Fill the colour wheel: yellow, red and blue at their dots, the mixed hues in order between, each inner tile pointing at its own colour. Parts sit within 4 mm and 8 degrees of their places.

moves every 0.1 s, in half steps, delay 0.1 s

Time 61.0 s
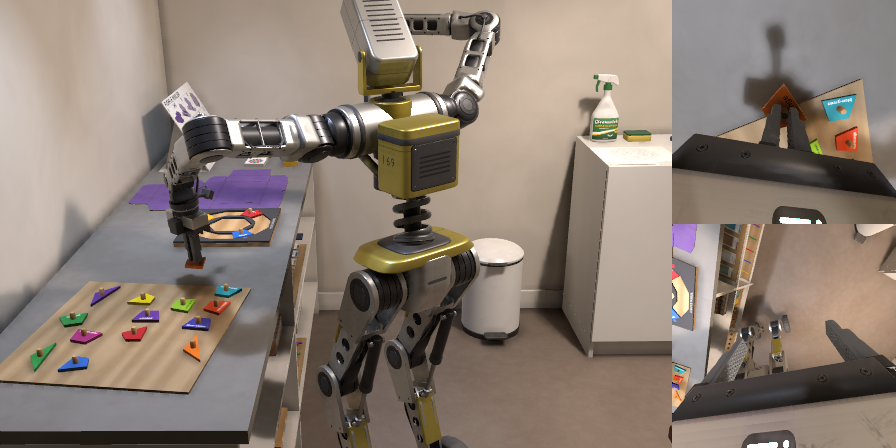C520 R528606817500600500583500556110e597555796 L405676689507600507575499434011e427587628

L495500620502440500500
L495498620500440500500
L495498622500440500500
L495500620500438500500
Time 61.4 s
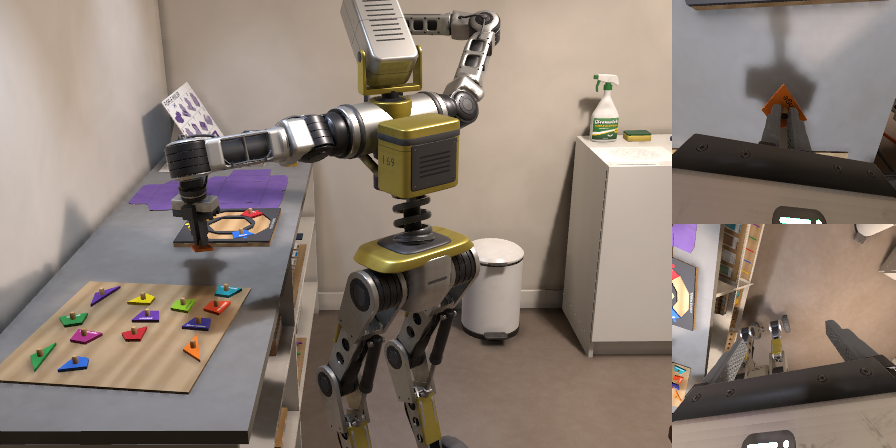C520 R528606817500600500583500556110e597555796 L404676716503599510596499473011e414601642

L497500620502438500500
L497500620502440502500
L497500620500442502500
L497500620500440500500e495532622
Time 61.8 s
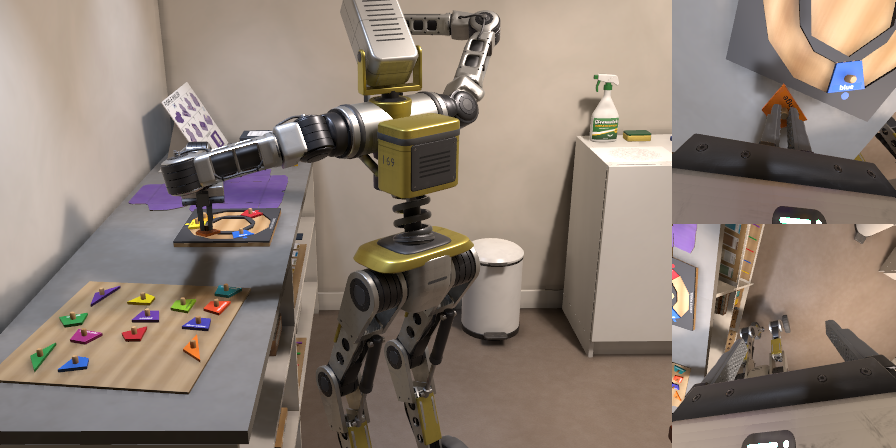C520 R528606817500600500583500556110e597555796 L403676743498599510598500520011e407615665

L497500620500440500500
L495500620502442502500
L497500618502442502500
L497500616502440500500
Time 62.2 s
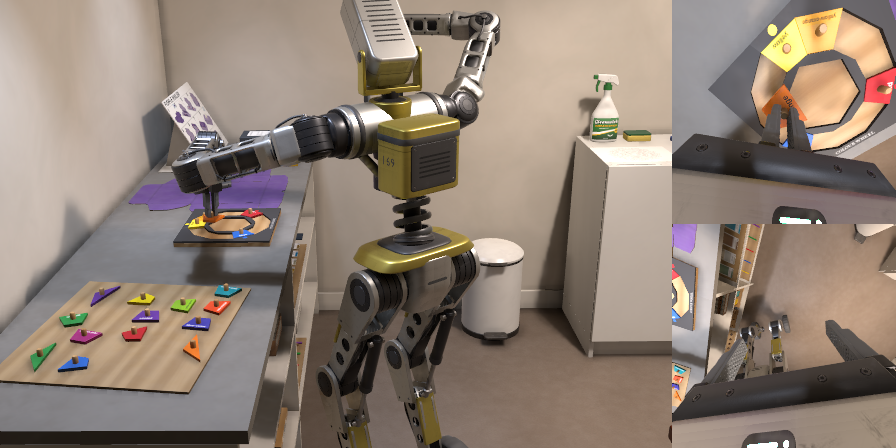C520 R528606817500600500583500556110e597555795 L402676769494599508579500561011e408622693

L498500608502444500500
L497502596500450500500
L495506572500460502500
L497510550502470502500
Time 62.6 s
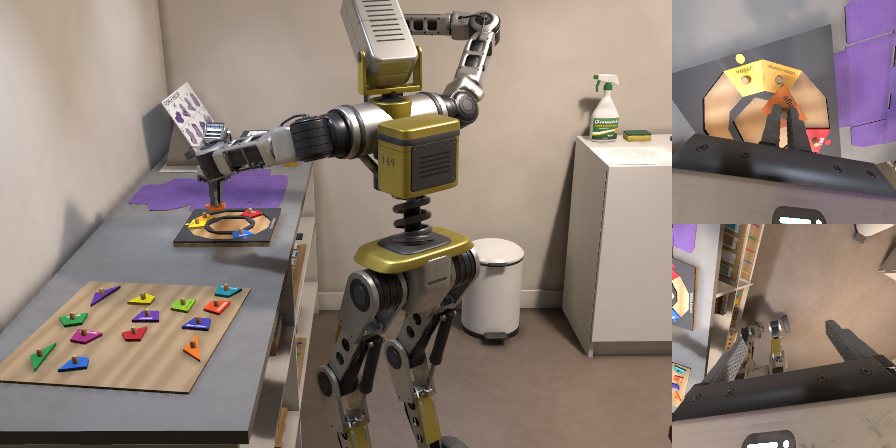C520 R528606817500600500583500556110e597555795 L402676793492600505547500588011e419621720

L497518528502482500500
L499524512500492500500
L498526504
L498524502
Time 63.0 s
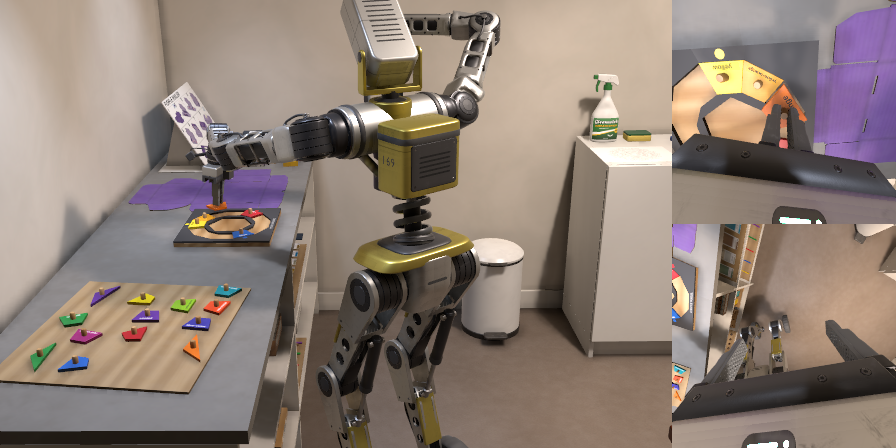C520 R528606817500600500583500556110e597555795 L401680801490599503533500595011e427620730

L500514500
hold
hold
hold
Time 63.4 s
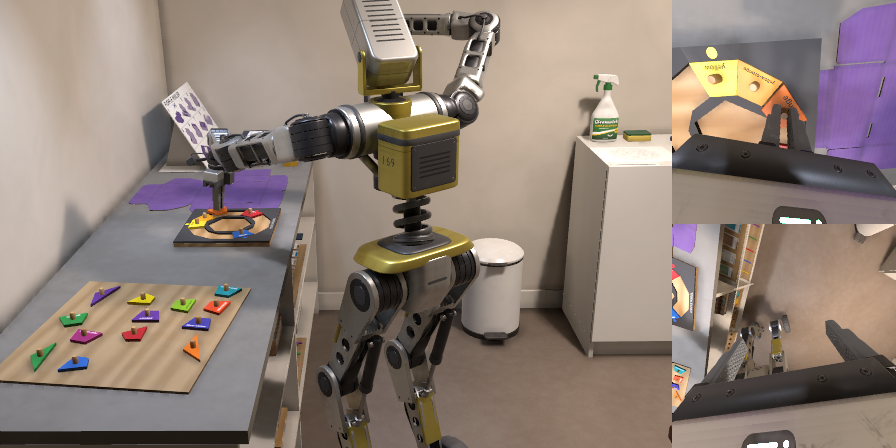C520 R528606817500600500583500556110e597555795 L401683801490599503533500594011e428621730

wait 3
L500502500502500504500
L500506500503500506500
L500512500
L500514500
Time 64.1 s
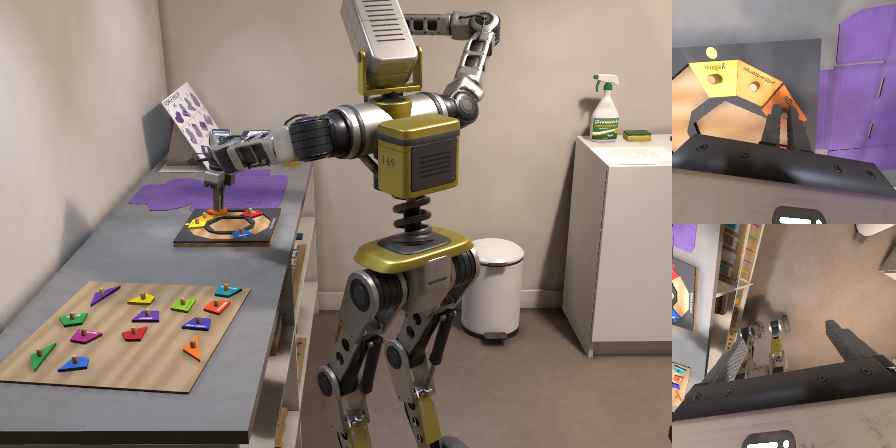C520 R528606817500600500583500556110e597555796 L401683801488599504533500594011e427622729

L500510502
L500506500
L500502500
hold
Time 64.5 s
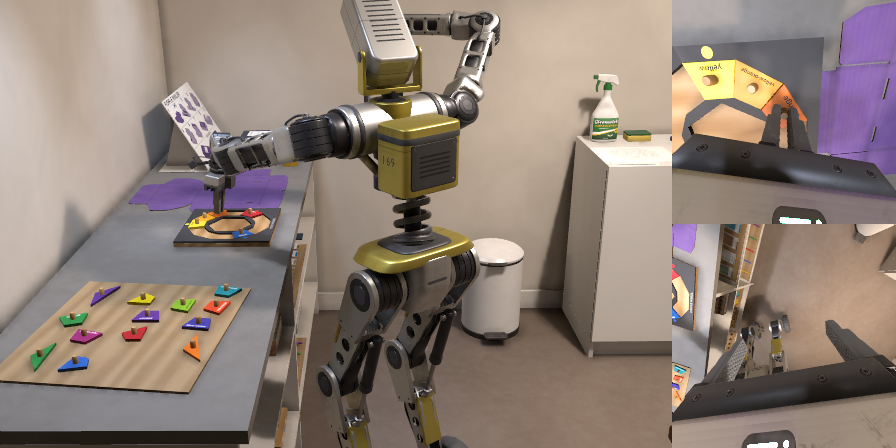C520 R528606817500600500583500556110e597555796 L401686801488599505533500594011e427622729

hold
L500502500500500500517
hold
hold
hold
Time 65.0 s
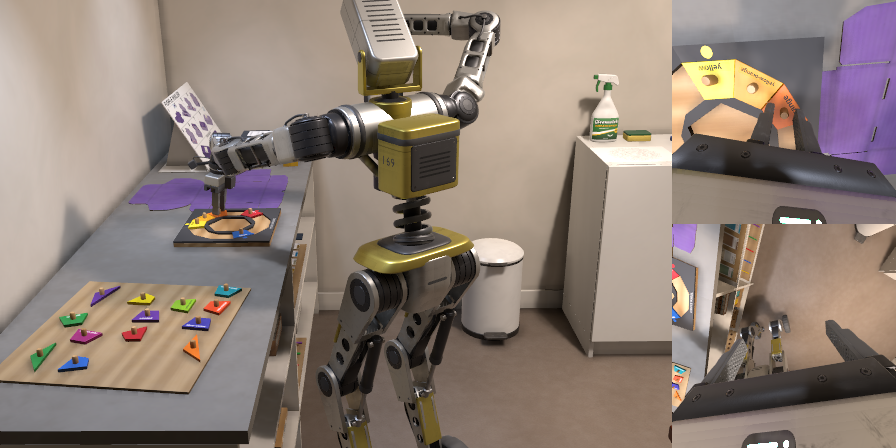C520 R528606817500600500583500556110e597555796 L401686801488599505533499594028e427623729

L500490500
L500474500
L498464496500504500500
L499466490500510500500
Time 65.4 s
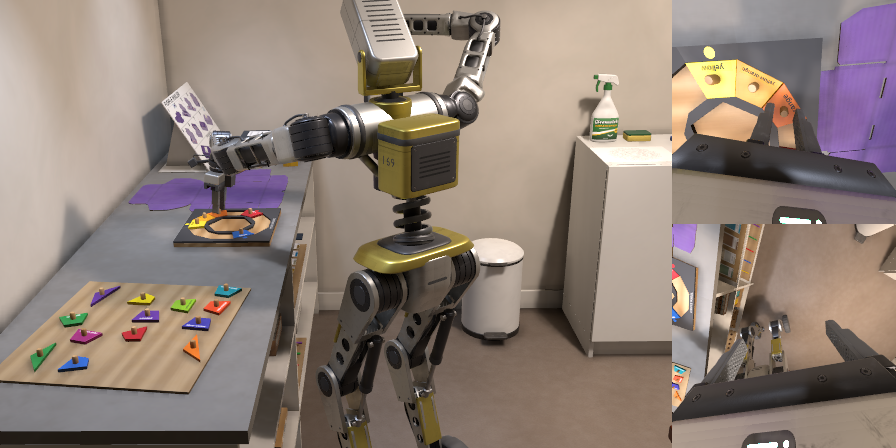C520 R528606817500600500583500556110e597555796 L401684801488599505533499594028e426622729

L497474472500518500500
L495484447500528498500
L493492421498534498500
L493496401498540498500
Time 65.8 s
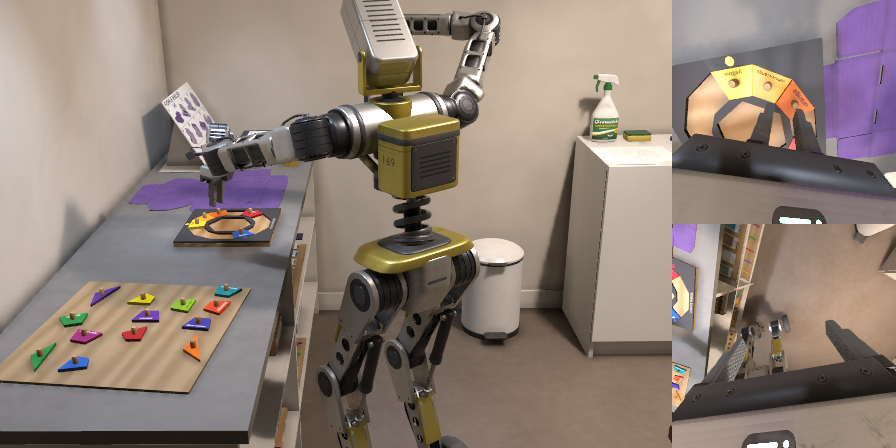C520 R528606817500600500583500556110e597555796 L401677794489599507546499589028e419621719

L494500387498542498500
L497502377498542498500
L499502375498542498500
L501502374498544498500
